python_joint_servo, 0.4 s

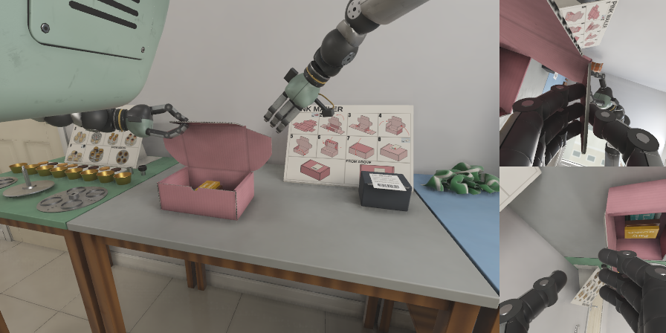R joints 103 64 -115 110 -31 8 -26, 598 -195 1030, 40 58 -71, -91 34 -23, 33, tips 0 -26 145, 23 25 147, 0 25 146, -23 25 147. L joints 68 60 -104 104 13 27 -101, 557 78 1022, 32 -94 -10, 24 -2 97, 0, tips 0 9 144, 23 -6 146, 0 -5 147, -23 -5 146. Torso joints 776. Base. Camera -110 -255 1121, 93 19 -31, 20 -98 -2
right.servo_j([1.802, 1.122, -2.005, 1.920, -0.546, 0.144, -0.461])
right.gripper.move(0.033)
right.move_thumb(0.000, -0.026, 0.145)
right.move_index(0.023, 0.025, 0.147)
right.move_middle(0.000, 0.025, 0.146)
right.move_ring(-0.023, 0.025, 0.147)
left.servo_j([1.190, 1.048, -1.814, 1.822, 0.235, 0.464, -1.766])
left.gripper.move(0.000)
left.move_thumb(0.000, 0.009, 0.144)
left.move_index(0.023, -0.006, 0.146)
left.move_middle(0.000, -0.005, 0.147)
left.move_ring(-0.023, -0.005, 0.146)
torso.move(0.776)
base.move(0.000, 0.000, 0.000)

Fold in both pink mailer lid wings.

right.servo_j([1.804, 1.124, -2.004, 1.923, -0.548, 0.143, -0.460])
right.gripper.move(0.034)
right.move_thumb(0.000, -0.027, 0.145)
right.move_index(0.023, 0.025, 0.146)
right.move_ring(-0.023, 0.025, 0.146)
left.servo_j([1.294, 1.050, -1.785, 1.829, 0.039, 0.455, -1.479])
left.move_thumb(0.000, -0.012, 0.132)
left.move_index(0.023, 0.006, 0.141)
left.move_middle(0.000, 0.007, 0.141)
left.move_ring(-0.023, 0.004, 0.142)
